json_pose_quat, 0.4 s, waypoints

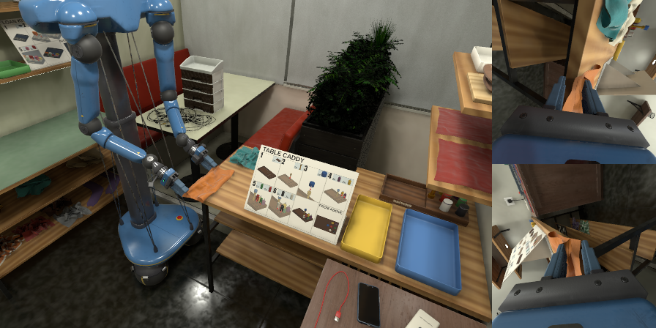R 451 -154 6, 87 2 -50, -50 -1 -87, 31. L 446 90 5, 87 1 -50, 50 2 87, 34. Base. Camera 1236 -959 915, -40 72 -56, 87 50 2
{"right": {"position": [0.451, -0.154, 0.006], "rotation": [0.359, -0.620, 0.604, -0.350], "gripper": 0.031}, "left": {"position": [0.446, 0.090, 0.005], "rotation": [0.356, 0.605, 0.618, 0.355], "gripper": 0.034}, "base": [0.000, 0.000, 0.000]}

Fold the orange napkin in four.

{"right": {"position": [0.452, -0.154, 0.008], "gripper": 0.000}, "left": {"position": [0.447, 0.091, 0.007], "rotation": [0.355, 0.605, 0.618, 0.355], "gripper": 0.000}}
